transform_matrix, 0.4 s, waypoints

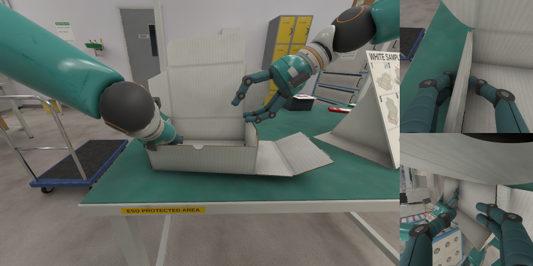R 553 -111 135, 10 74 -67, 8 -67 -73, 35, tips 0 -27 146, 12 25 147, -12 26 147. L 578 99 22, 74 -1 -67, -2 -100 0, 7, tips 0 11 144, 12 -13 146, -12 -12 145. Base. Head 0 26. Camera 198 0 238, 90 0 -43, 0 -100 0
right matrix: 0.992 0.076 0.104 0.553 -0.025 -0.675 0.738 -0.111 0.126 -0.734 -0.667 0.135; gripper: 0.035; thumb: 0.000 -0.027 0.146; index: 0.012 0.025 0.147; middle: -0.012 0.026 0.147
left matrix: 0.673 -0.023 0.739 0.578 -0.019 -1.000 -0.014 0.099 0.739 -0.005 -0.673 0.022; gripper: 0.007; thumb: 0.000 0.011 0.144; index: 0.012 -0.013 0.146; middle: -0.012 -0.012 0.145
base: 0.000 0.000 0.000
head: -0.001 0.450

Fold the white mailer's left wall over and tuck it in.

right matrix: 0.992 0.077 0.104 0.553 -0.025 -0.675 0.738 -0.111 0.127 -0.734 -0.667 0.136; gripper: 0.036; thumb: 0.000 -0.026 0.146; index: 0.012 0.026 0.147
left matrix: 0.698 -0.020 0.716 0.578 -0.010 -1.000 -0.018 0.099 0.716 0.005 -0.698 0.031; gripper: 0.003; thumb: 0.000 0.009 0.143; index: 0.012 -0.011 0.145; middle: -0.012 -0.010 0.145
